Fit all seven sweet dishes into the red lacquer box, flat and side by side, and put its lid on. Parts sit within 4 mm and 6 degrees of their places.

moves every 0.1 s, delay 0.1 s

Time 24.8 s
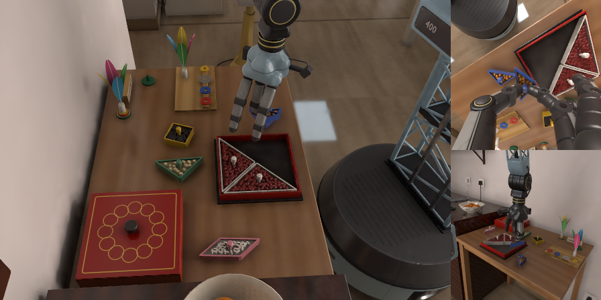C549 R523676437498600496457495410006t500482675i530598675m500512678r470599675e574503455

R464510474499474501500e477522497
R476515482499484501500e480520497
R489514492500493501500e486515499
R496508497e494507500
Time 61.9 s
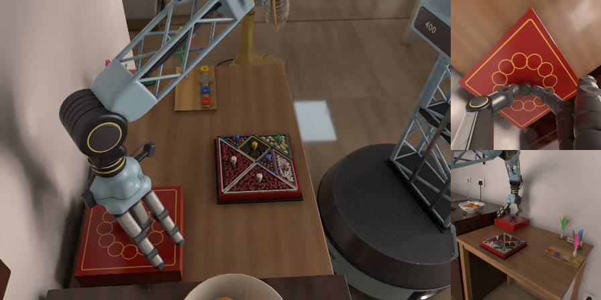C549 R454679360503600497577495436019t500476675i530607671m500519677r470613667e539566424

R534475527r500494504
R542481532
R547486534i500504497r500495503
R551488538
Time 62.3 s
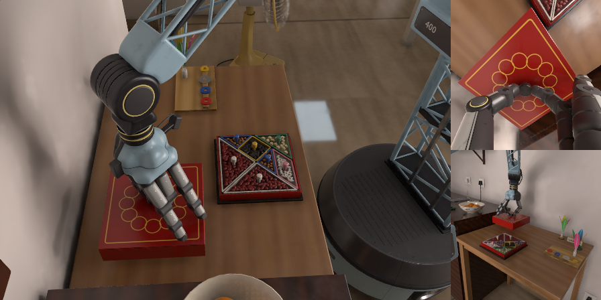C549 R467672370503600497577496436019t500476675i530603674m500519677r470607670e543548433

R554489542
R557489544r500497502
R558489544
R557489543
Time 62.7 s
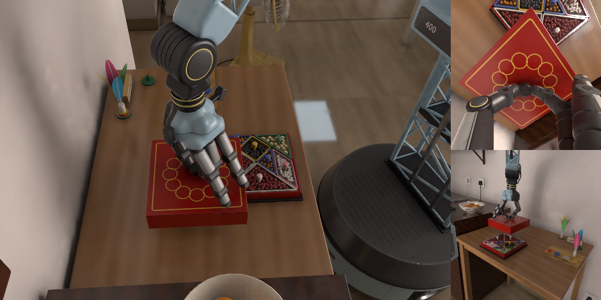C549 R489668387502600496577496436019t500476675i530602674m500519677r470604673e553527445

R557490543
R555495542r500501499
R552500539
R539508530
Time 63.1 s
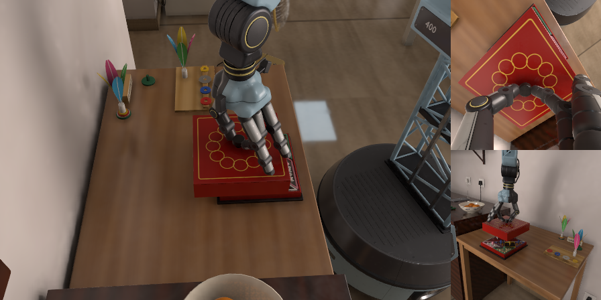C549 R511665404502600496577496436019t500476675i530602674m500519677r470602673e566511455

R525513519r500498501
R511512508
hold
Rt500525489r500497501
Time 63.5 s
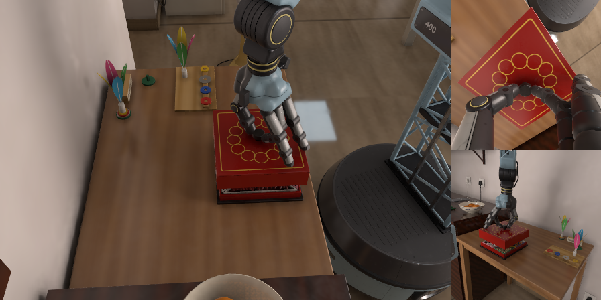C549 R521670411503600497577495436019t500476675i530602674m500519677r470601674e569507458

R500499500
hold
R500504500r500496501
R501514499
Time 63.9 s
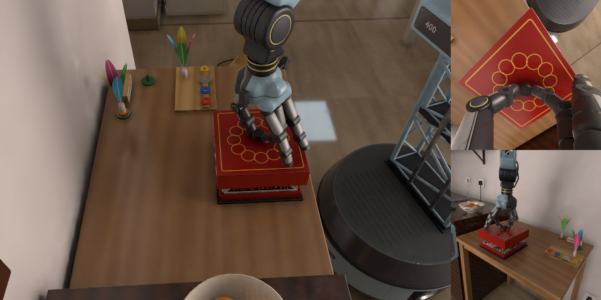C549 R521670411503600497577495436019t500476675i530602674m500519677r470599675e569507458

R501522499501501499500
R501521499
R500515500
R500512500
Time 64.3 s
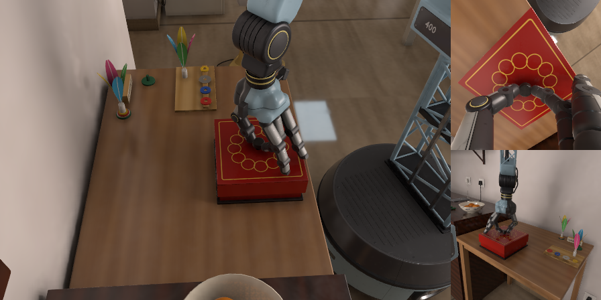C549 R521678410505600498576495435019t500476675i530602674m500519677r470595676e565512456

R500512500
R500513500
R500510501500500501500
hold
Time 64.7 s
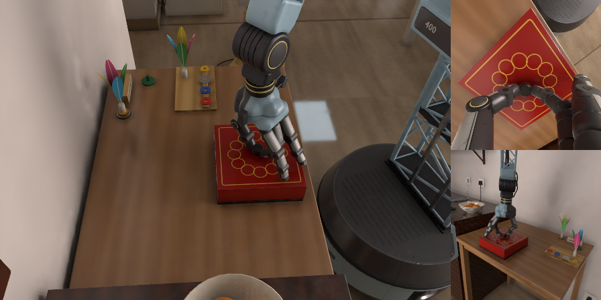C549 R521683410504600498576495435019t500476675i530602674m500519677r470595676e562515454

hold
R500501500
hold
R500502500t500521491i500506497m500468485
Rt500509497i500502499m500486495
Rt500499500i500499500m500499500
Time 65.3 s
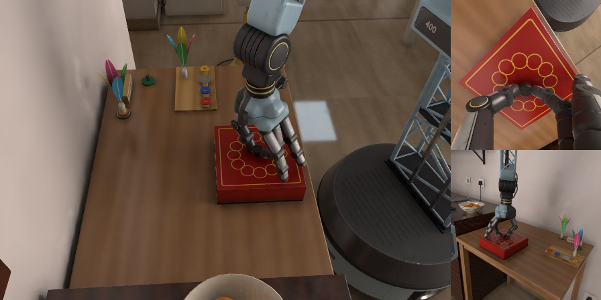C549 R521683411504600497576496435019t500477675i530603674m500519677r470595676e561515453

R500503500m500501500
Rt500499500i500498501
hold
R501500500t500498500i500505498m500502500r500505498
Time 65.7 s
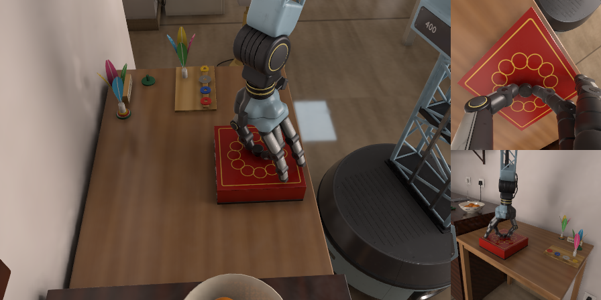C549 R521684411504600498576496435024t500475675i530602674m500522678r470595676e561516453

R501499500t500493500i500508495m500507500r500511495
R500498500t500488500i500513491m500512500r500516491
R500496500t500485500i500508495m500513500r500516490
R500493500t500487500i500513490m500512500r500516489
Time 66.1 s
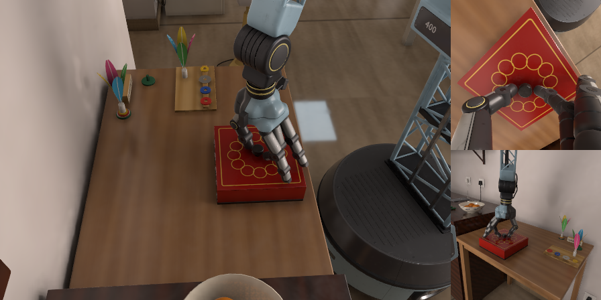C549 R521684411504600498576496435036t500469675i530608670m500528678r470605671e561515453

R500484500t500488500i500508494m500511500r500512492
R500473500t500491500i500509492m500510500r500509493
R500462500i500506494r500505496
R500455500t500498500
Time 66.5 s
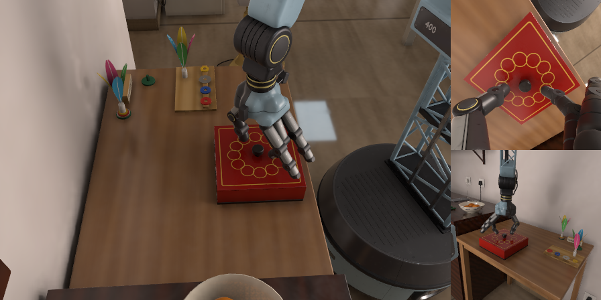C549 R521678410503600498576496435064t500455675i530620661m500542678r470623659e565512455

R500455500i500503497r500503497
R500460500
R500471500i500503497
R500481500i500503497r500503497
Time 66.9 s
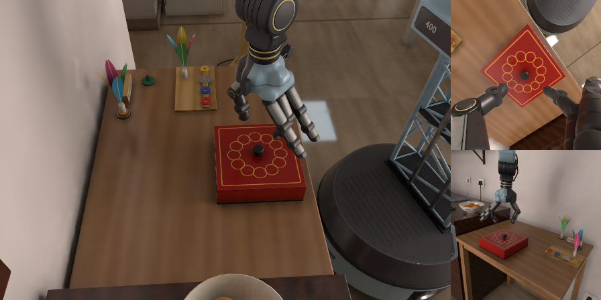C549 R521660411503600498576496435070t500453675i530618663m500545678r470623659e575502460

R500491500
hold
R500500500
Ri500506495
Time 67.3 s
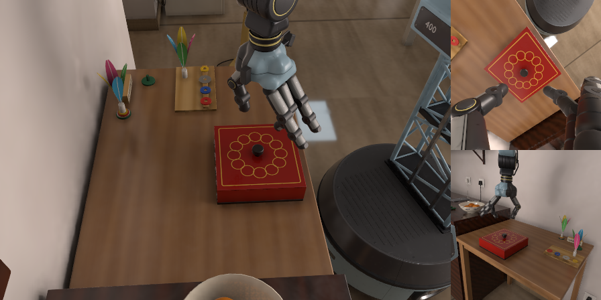C549 R521655410503600498576496435070t500453675i530616665m500546678r470622659e578500461

hold
hold
Ri500505496
Ri500505496
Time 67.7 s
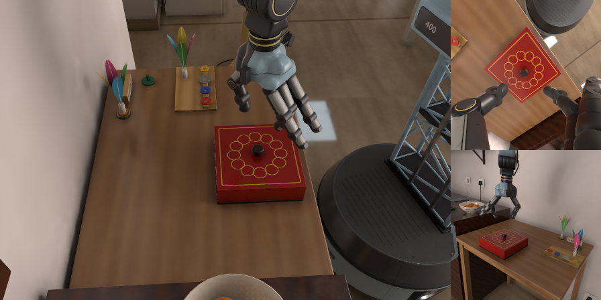C549 R521655411504600498576496435070t500453675i530618663m500546678r470622659e578500461

Ri500505496
Ri500504496
hold
hold
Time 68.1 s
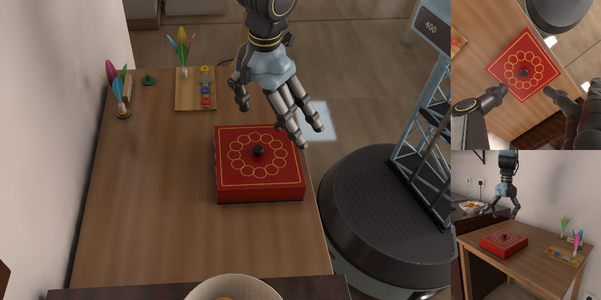C549 R521655411504600498576496435070t500453675i530623659m500546678r470622659e578500461

hold
hold
hold
hold
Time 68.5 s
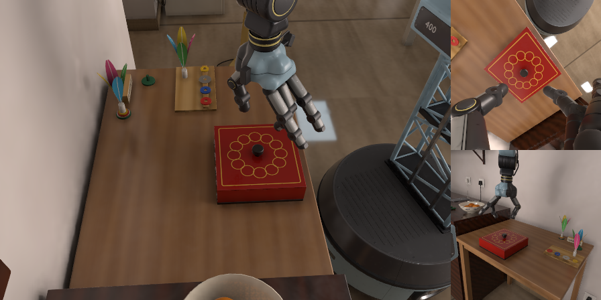C549 R521655411504600498576496435070t500453675i530624657m500546678r470622659e578500461

hold
hold
hold
hold
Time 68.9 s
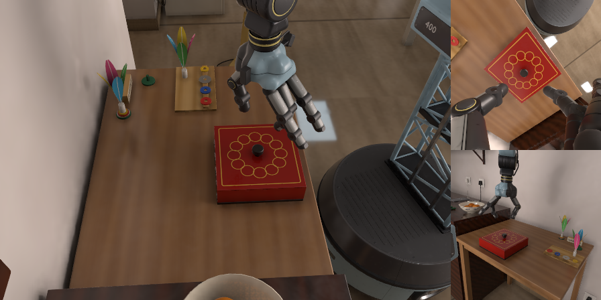C549 R521655411504600498576496435070t500453675i530624657m500546678r470622659e578500461

done
